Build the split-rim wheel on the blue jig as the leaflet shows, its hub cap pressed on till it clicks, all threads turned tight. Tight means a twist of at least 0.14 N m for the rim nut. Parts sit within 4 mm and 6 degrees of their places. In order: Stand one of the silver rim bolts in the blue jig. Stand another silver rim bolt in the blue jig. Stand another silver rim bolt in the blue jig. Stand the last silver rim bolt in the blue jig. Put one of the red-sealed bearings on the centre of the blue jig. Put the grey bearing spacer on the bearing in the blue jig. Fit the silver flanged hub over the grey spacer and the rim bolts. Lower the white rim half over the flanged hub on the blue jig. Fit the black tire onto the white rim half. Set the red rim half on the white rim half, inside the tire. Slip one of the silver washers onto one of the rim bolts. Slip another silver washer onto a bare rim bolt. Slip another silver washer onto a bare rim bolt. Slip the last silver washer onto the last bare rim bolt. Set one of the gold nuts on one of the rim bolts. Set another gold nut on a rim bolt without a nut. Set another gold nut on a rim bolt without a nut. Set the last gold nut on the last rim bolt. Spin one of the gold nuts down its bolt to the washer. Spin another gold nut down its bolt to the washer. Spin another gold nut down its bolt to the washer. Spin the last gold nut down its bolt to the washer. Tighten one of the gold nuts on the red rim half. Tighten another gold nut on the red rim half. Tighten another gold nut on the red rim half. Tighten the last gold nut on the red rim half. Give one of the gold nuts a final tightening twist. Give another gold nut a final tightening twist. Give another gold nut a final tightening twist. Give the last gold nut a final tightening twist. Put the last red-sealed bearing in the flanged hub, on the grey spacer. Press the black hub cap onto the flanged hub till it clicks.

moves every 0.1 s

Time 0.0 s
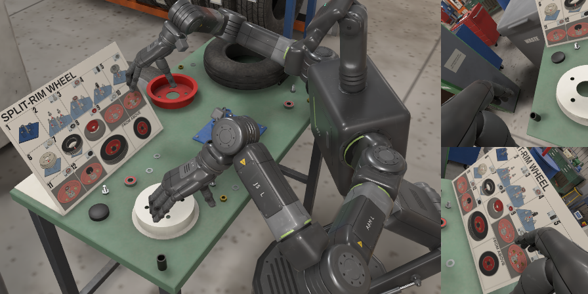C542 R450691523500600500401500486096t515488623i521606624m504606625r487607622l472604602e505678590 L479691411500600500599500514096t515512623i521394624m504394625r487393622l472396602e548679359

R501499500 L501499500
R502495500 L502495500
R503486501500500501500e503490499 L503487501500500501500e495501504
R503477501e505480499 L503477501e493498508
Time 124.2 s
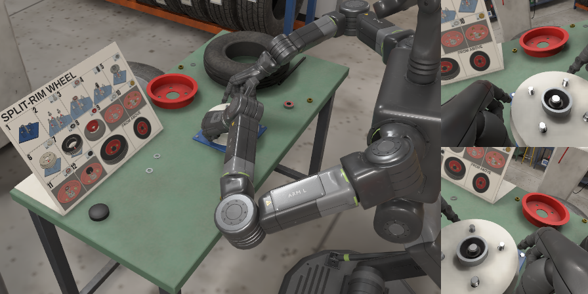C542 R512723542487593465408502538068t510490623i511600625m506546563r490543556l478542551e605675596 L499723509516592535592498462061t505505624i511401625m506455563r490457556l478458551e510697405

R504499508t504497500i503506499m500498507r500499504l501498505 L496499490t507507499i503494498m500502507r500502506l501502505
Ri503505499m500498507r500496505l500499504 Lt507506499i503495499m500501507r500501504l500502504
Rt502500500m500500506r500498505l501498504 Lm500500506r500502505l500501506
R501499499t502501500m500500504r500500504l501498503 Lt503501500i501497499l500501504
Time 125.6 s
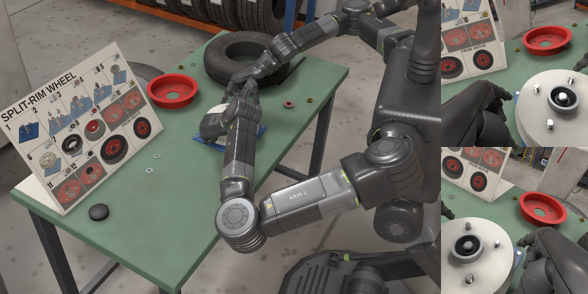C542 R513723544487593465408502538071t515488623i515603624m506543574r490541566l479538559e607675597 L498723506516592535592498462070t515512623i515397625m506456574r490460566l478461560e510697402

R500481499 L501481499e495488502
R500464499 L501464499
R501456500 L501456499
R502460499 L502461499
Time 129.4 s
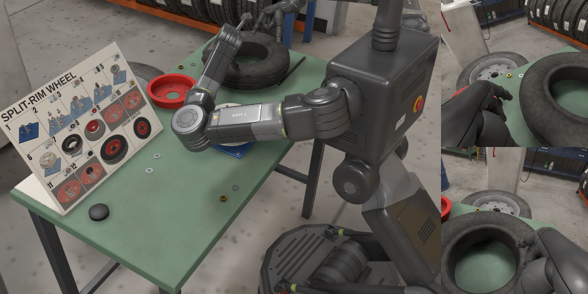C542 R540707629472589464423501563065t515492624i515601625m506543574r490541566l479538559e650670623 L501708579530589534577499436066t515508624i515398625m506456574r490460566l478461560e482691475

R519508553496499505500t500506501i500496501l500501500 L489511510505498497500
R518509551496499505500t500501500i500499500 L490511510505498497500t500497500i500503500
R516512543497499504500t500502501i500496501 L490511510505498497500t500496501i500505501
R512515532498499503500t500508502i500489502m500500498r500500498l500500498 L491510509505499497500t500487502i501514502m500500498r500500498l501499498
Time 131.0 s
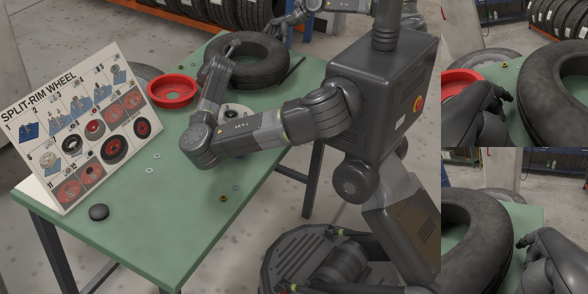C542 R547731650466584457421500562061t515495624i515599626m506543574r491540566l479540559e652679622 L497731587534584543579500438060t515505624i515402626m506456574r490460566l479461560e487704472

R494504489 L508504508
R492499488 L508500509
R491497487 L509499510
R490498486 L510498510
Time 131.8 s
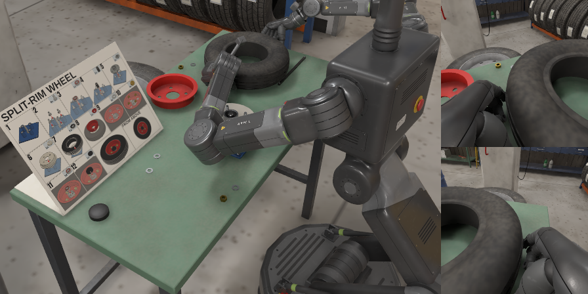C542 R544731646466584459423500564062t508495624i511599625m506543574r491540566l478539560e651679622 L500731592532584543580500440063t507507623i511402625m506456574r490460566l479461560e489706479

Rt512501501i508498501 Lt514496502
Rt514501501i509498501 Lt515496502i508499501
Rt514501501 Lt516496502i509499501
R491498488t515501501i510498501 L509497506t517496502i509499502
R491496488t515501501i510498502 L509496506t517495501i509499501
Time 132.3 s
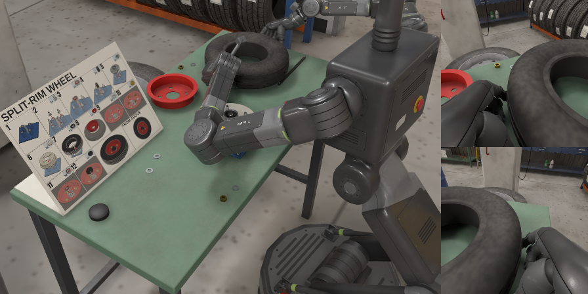C542 R543731646466584458423500563061t510495624i512599624m506543574r491540566l478539560e651679622 L500731592533584543580500440062t510506624i513401625m506456574r490460566l479461560e489706479

R491494488t516502501i510498502 L509494506t518495501i509500501
R491493488t516502501 L509492506t513496502i506501501
R492491488t517502501i510498502 L510491506t506489503i502509502m500500498r500500499l500500499
R492490488 L510490505t505481503i501516503m500500497r500500497l501500497
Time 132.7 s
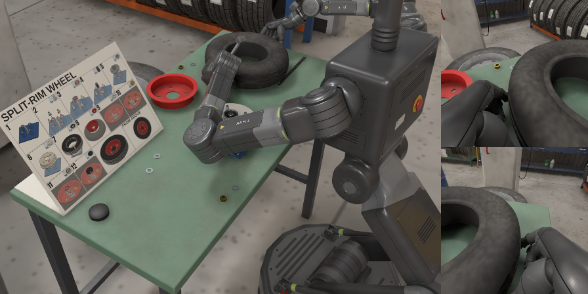C542 R543731646467585458423501563060t512496625i514599625m506543574r491540566l478539560e651679622 L500731592532585542580500440062t509506624i513401625m506456574r490460566l479461560e489705479

R492489488t517501500 L509489505t506473503i503525503m500500497
R492488489t510500500i505497501 L508488504m500500497r500500497l501499497
R492488489t503504501i501494502m500500499r500500499l500500499 L509487504t509478502i505523503m500500497r500500497l501500497
R493488490t502510502i500489502m500500497r500500497l501500497 L510487504t509484501i504518502m500500497l500500498
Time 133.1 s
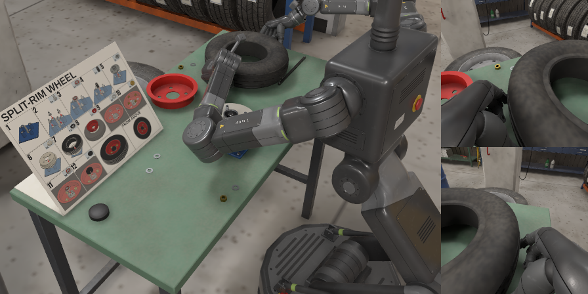C542 R543729645467585458422500563060t511496624i513599625m506543574r491540566l478539559e651678622 L500729592533585542580499440050t505496625i511406626m506456569r490460562l479460556e489705480

R494489490t504511502i502488502 L509488504t509487501i504516502m500500497r500500497l500500498
R494489491t508512502i504487502m500500497r500500497l501501497 L509488505t510497501i504507501m500500497l500500498
R494490490t509510502i504489502m500500497r499500497 L509488504t510504501i503501500m500500497r500499497l500499498
R494490490t510505501i504493501m500500497l500500498 L508488504t511508501i503498500m500500497l500499498
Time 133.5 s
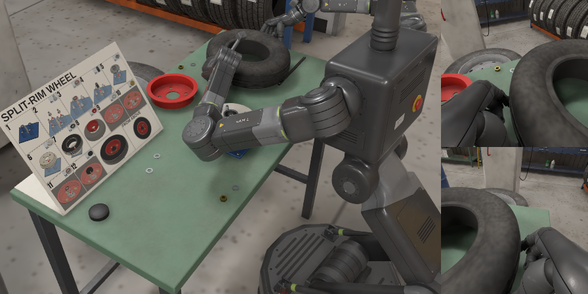C542 R543727645467585458422501563049t504504625i511593626m506543570r490540562l479540556e651678622 L500728592533585542580499440040t503489625i512412627m506456566r490460558l479460553e488704480

R494490490t511500501i504496501m500500497r500500497l500500498 L508489503t511508501i503497500m500499498
R494489490t511497501i504499501m500500497l500500498 L508488503t512508501i504496500m500499500r499498500l500499500
R493489490t511496501i504501501r500501498l500501498 L508488503t512508500i503495499m500500502r500499501l500500501
R493489490t511496501i504502500m500501500l500501500 L507488503t512509500i503494499m500500503r500500502l501500502
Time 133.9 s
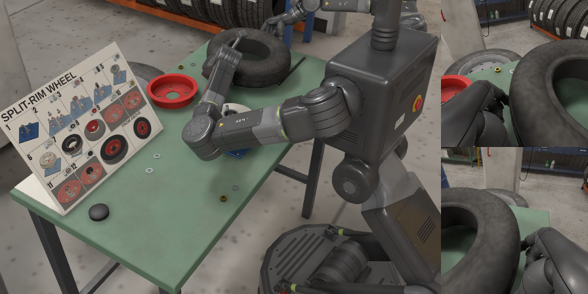C542 R543726645467585458422501563050t504503624i511593626m506544566r490540559l479540553e652677622 L501726592532585542580499440045t503493625i512411627m506456565r490458558l478459552e488703480

R493489490t511495501i504502500m500500502r500501501l500500501 L507488503m500501504r500501503l501501503
R494489490m500500503r500500502l500499502 L507488503r500501503
R494490490t511495500i503503500m500500503r500500503l500499503 L508488503t512509500i503493499m500500503l500501502
R494490490i504503500 L508488503r500500502l500500502
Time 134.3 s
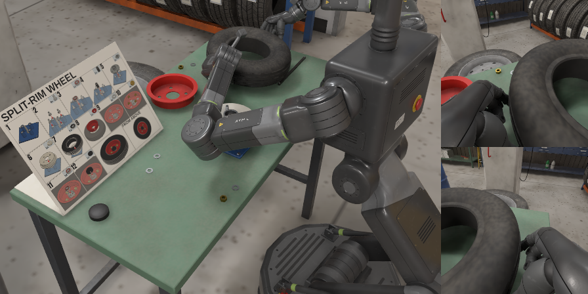C542 R543724644467585458422500563051t504503625i511593626m506544569r490541561l478540555e652677622 L500725592532585542580500439045t503494624i512411626m506456569r490459561l479460555e488703480

R493490490t512496500i504501500 L508487503t512509500m500500502r500500502l500500502
R493490489t511495501i504502500 L507488503m500500502
R494490489t511494501m500500501 L507488503t512509501i504493500r500500501
R494490489i504503500r500500501 L507488503r500500501
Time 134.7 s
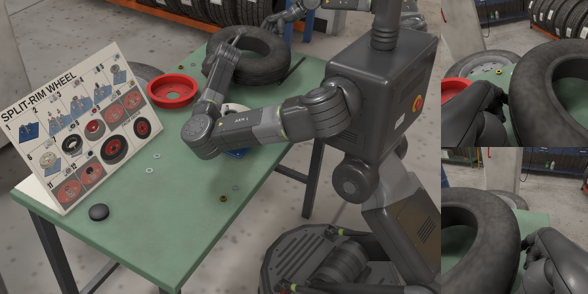C542 R543723644467585458422500563051t504503624i511594626m506544570r490541562l478540556e652676622 L500724591532585542580499439048t503495624i512409626m506456571r490459563l479460557e488702480

R494490489m500500501l501500501 L508488503m500500501l500500501
R493490489m500500501 L507489502t513505500i504497499
R493490489t512494500i504504500m500500501r500500501 L507489502t513501501i504501500m500500499r500500499l501500500
R493490489m500500501l500500501 L507489502t512498501i503504501m500500497r500500497l501500498
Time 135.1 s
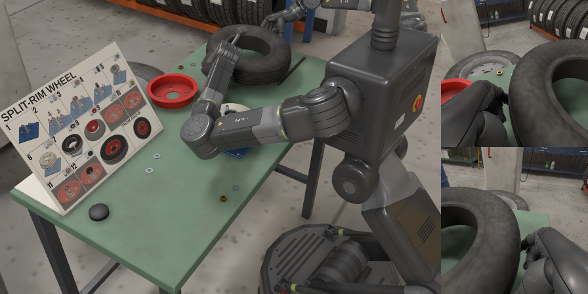C542 R542722643467585458422500563051t503503624i511594626m506544571r490541563l479539557e652676622 L500722591533585542580499439049t503497624i511408626m506456572r490459564l479460558e487702480

R494490489m500500501 L507489502t512501501i503501501
R494489487 L507489501t512503501i503499500m500500497r500500497l500500498
R492485482r500499501 L507485495t512504501i503498500r500499498l500500498e496493498
R491481475m500500501 L505481487t512505501i503497500m500500499r500499500l500500499
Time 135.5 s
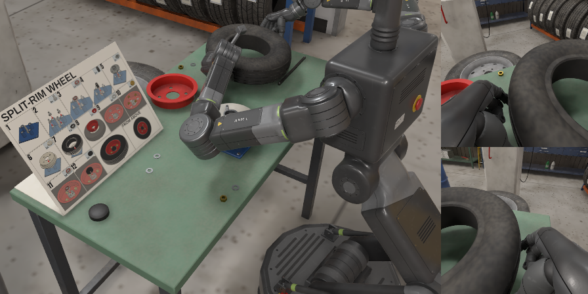C542 R542721642467585458422500563051t504503624i511594626m506544572r490541564l479539558e653675622 L500721590533585542580499439049t502497624i511408626m506456568r490459561l479460556e486701478

R489480463e499492501 L503479476t512506501i503496500m500500501r500500501
R488482455 L501481468m500500502r500501502l500500501
R487483450 L500483463i504496500m500500503r500501502l500500502
R487484450t512493501 L500484463t513506501
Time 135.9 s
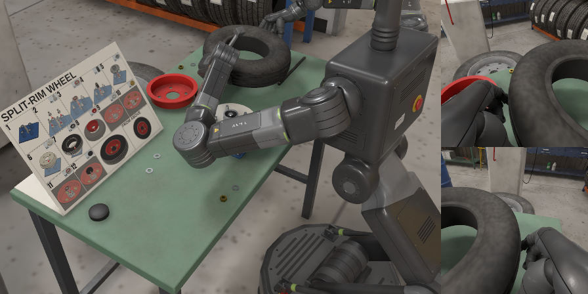C542 R540716631467585459422500563051t503503624i511594626m506544573r490540565l479539558e654673622 L498716578532585542580500440050t502497624i511407626m506456569r490459562l479460555e483698466

R488485450 L501485463m500500502r500500502l500500502
R488485450 L501485463
R488485449 L500485463t513507500m500500501
R488485449t512496500i504502500 L500485463t513506501e500485461
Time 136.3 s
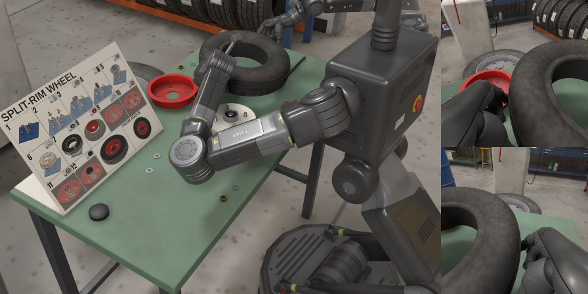C542 R537712612467585459422500563052t503502624i511594626m506544573r490540565l479539558e651672623 L495712559532585543580500440050t502497624i511407626m506456572r490459564l478460558e482695449

R488485449t512497501i504501501m500500499r500501499l500500499 L500485463
R488485449m500500498r500501498 L500485462
R488485449499497501500t512495501i504501500e474497505 L500486463t513505500i504497500
R489486450t512497501i504499500e472496505 L500486463t513501501i504501501m500500498r500500499l501500499
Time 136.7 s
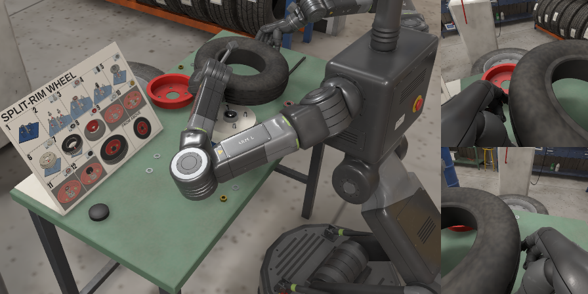C542 R533709595467585459422500563052t502502624i511594626m506544571r490541563l478539557e644672624 L492709542532585543580500440050t502497624i511407626m506456572r490459564l478460558e485688430

R490486450t512502502i504495501m500500498r500500498l501500498 L501486464t513500501i504502501m500500497r500500497l501500498
R490486450t512503501m500500497r500500497 L501486463t513503501i504500500m500500497
R490485451t512500501i504497501m500500497l501501498 L501486464t513504501i504498500m500500498l500500498
R490486450t513498501i504499500m500500497r500501498l500501498 L500486464t512505501
